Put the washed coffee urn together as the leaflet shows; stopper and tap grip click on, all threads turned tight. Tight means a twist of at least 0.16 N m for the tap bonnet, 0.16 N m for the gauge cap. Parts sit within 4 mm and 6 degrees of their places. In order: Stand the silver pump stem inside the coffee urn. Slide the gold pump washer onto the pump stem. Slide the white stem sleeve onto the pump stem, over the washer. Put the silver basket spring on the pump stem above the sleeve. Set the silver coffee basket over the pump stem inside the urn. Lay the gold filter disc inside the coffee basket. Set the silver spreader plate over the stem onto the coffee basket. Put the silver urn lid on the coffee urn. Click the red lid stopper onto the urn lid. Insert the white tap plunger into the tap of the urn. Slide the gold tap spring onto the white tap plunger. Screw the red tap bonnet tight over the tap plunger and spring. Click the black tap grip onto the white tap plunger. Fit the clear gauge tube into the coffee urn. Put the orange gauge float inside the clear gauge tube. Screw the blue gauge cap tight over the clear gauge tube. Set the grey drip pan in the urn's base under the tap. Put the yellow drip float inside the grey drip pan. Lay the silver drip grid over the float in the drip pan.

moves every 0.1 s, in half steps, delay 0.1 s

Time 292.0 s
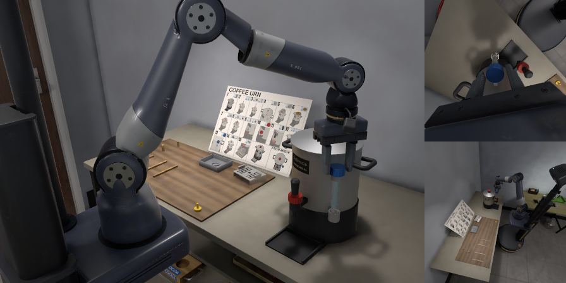C522 R568605461500600500405500469046e492511453

R498500500500392500492
R500500500500432500500
R500498498500474500492
R498498499500496500492
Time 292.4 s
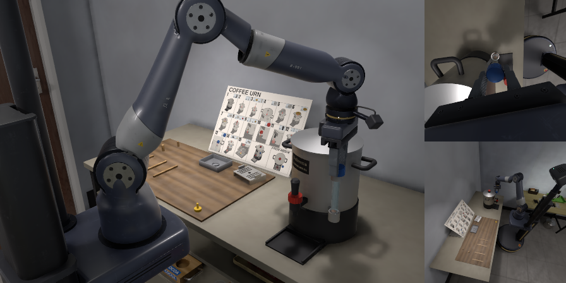C522 R569605461500600500442500419035e492511453

hold
hold
R498498499500508500492
R498498499500546500500
R498498499500586500500
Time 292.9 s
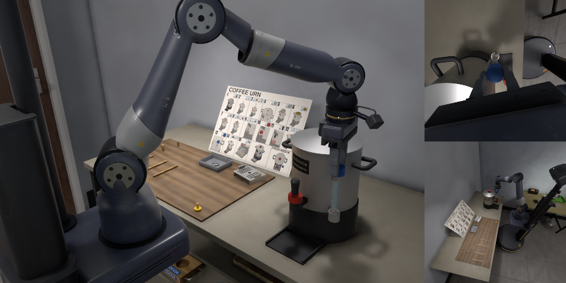C522 R569605461500600500437500422035e492511453

R498498499500604500500
R498498499500608500500
R498498499500610500500
R498498499500608500500
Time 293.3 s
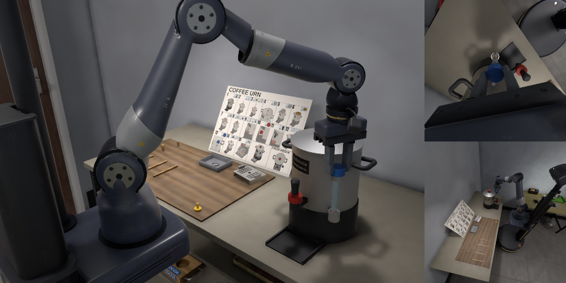C522 R569605461500600500401500488035e492511453

R498498499500608500500
R496498499500610500500
R496498499500610500500
R496498499500602500500
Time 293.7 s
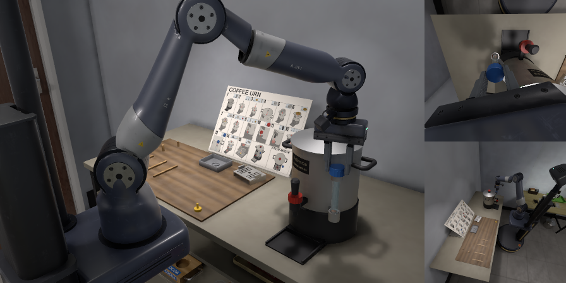C522 R569605461500600500417500556035e492511452

R496498499500566500500
hold
R498498500500508500500
hold
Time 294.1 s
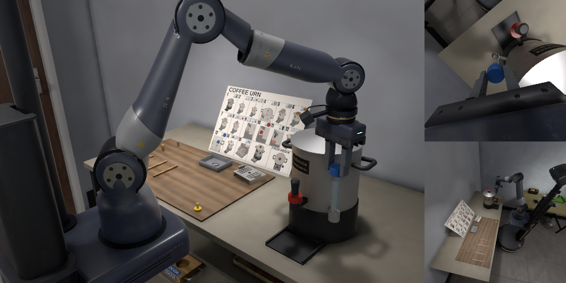C522 R568605461500600500452500587035e492511452

hold
R498498500500502500511
hold
hold
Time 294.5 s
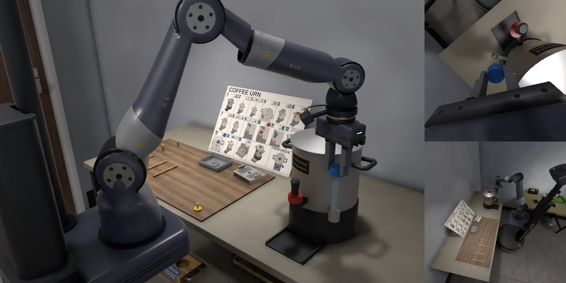C522 R568605461500600500452500588039e492511452

hold
hold
hold
R500468498
R498436500500498500492
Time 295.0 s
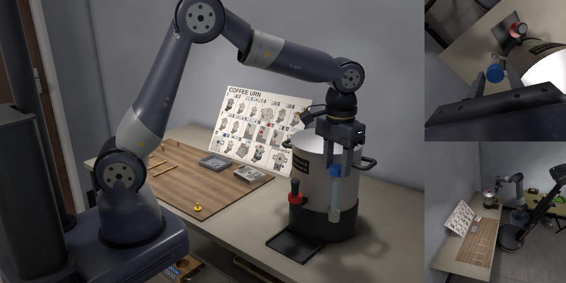C522 R568605461500600500453500588046e492511452

R488432503498486500500
R477448508496474501492
R472474511496468501492
R468500512497464503500
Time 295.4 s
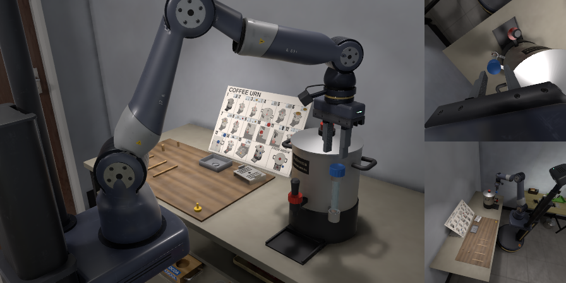C522 R565591462500600499442501581033e485507453

R466514513495462503497
R462516513494462501500
R458516514496462501500
R458516514496462501500
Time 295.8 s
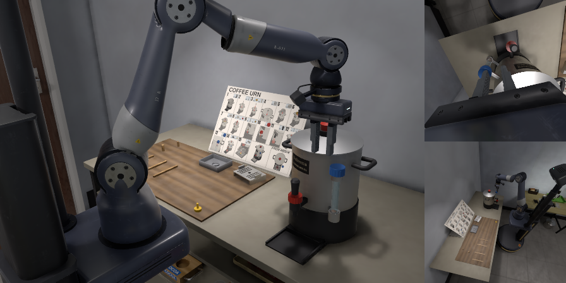C522 R559594465499600495423503564027e481505454

R461518516494462501500
R461516516494464501500
R460516514497462503500
R460516514497464503500
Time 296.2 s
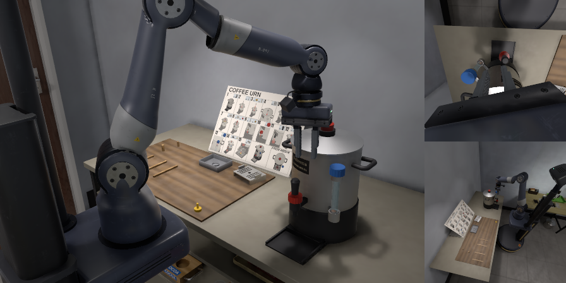C522 R549598468501600491407504536027e474503455

R459518516496464501500
R460518520496462501500
R462518522494462501500
R464518521494464501500
